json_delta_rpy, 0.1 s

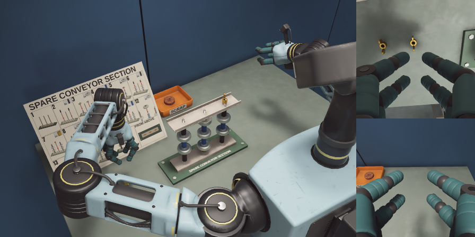R 584 -277 292, 90 7 -44, 8 -100 -1, 30, tips 19 -23 131, 19 23 131, -19 24 131, -19 -23 131. L 509 302 141, -1 0 -100, -4 -100 0, 15, tips 19 15 131, 19 -15 131, -19 -15 131, -19 15 131. Base. Camera -211 439 941, 67 -31 -68, -45 -89 -4

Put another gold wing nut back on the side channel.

{"left": {"position": {"x": -0.3, "y": 1.9, "z": -21.4}, "rotation": {"roll": -0.1, "pitch": 0.2, "yaw": 1.4}, "grip": 0.14}}
